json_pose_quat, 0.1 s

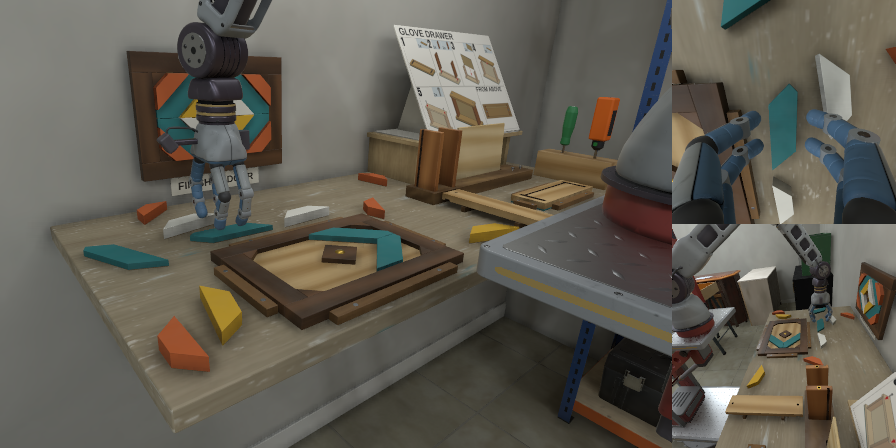R 811 213 42, 0 0 -100, 100 -2 0, 50, tips 19 -33 146, 18 33 147, -18 33 147, -18 -33 147. Camera 158 526 287, 71 -62 -34, -64 -76 4
{"arm": {"position": [0.811, 0.213, 0.042], "rotation": [0.000, -0.714, -0.700, -0.003], "gripper": 0.050, "thumb": [0.019, -0.033, 0.146], "index": [0.018, 0.033, 0.147], "middle": [-0.018, 0.033, 0.147], "ring": [-0.018, -0.033, 0.147]}}

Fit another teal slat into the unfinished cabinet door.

{"arm": {"position": [0.811, 0.210, 0.030], "rotation": [0.000, -0.717, -0.697, -0.003], "gripper": 0.051}}
